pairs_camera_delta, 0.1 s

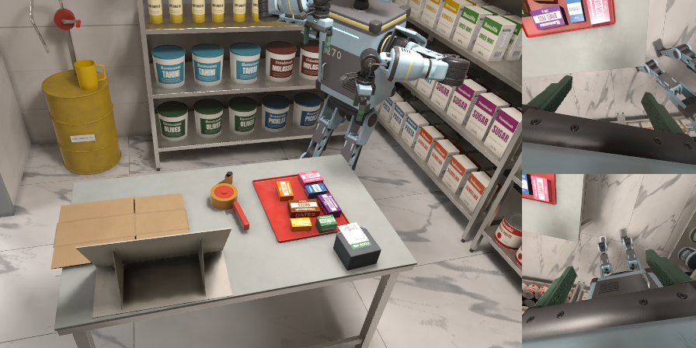R 236 -555 1790, -7 79 61, -65 -50 58, 110. L 384 -253 1648, -7 79 61, 7 -61 79, 110. Base. Camera 1124, 6 -79 -61

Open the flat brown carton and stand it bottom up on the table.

R: position x=+0 y=+0 z=+0 | L: position x=+0 y=+0 z=+0 rotation rx=+0.0 ry=+0.0 rz=-0.1 | base forward=+17 left=-25 turn_left=+3.6
